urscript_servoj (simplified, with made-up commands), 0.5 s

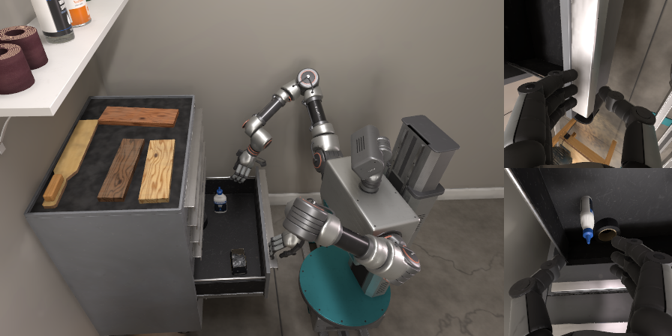R joints 11 124 -26 129 -97 38 142, 421 -471 633, 49 -10 -86, 21 98 0, 66, tips 0 -42 145, 23 40 146, 0 41 146, -23 40 146. L joints 125 -11 -115 127 -109 63 -49, 354 -33 564, 52 -12 -85, -83 18 -53, 29, tips 0 25 145, 23 -23 146, 0 -22 146, -23 -23 146. Torso joints 298. Base. Camera 702 728 1770, -21 -71 -67, -96 27 2
right: servoj([0.1969, 2.1581, -0.4613, 2.2500, -1.6867, 0.6697, 2.4845])
right: rq_move(122)
right: set_thumb([0.000, -0.042, 0.145])
right: set_index([0.023, 0.040, 0.146])
right: set_middle([0.000, 0.041, 0.146])
right: set_ring([-0.023, 0.040, 0.146])
left: servoj([2.1846, -0.1923, -2.0139, 2.2088, -1.8989, 1.0939, -0.8485])
left: rq_move(196)
left: set_thumb([0.000, 0.025, 0.145])
left: set_index([0.023, -0.023, 0.146])
left: set_middle([0.000, -0.022, 0.146])
left: set_ring([-0.023, -0.023, 0.146])
set_torso([0.298])
set_base([0.000, 0.000, 0.0000])

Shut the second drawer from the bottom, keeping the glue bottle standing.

right: servoj([0.2289, 2.1851, -0.4830, 2.2585, -1.6415, 0.6628, 2.4477])
right: rq_move(121)
right: set_thumb([0.000, -0.043, 0.145])
right: set_index([0.023, 0.041, 0.146])
left: servoj([2.1711, -0.2037, -2.0246, 2.2062, -1.9159, 1.0965, -0.8338])
left: set_middle([0.000, -0.023, 0.146])
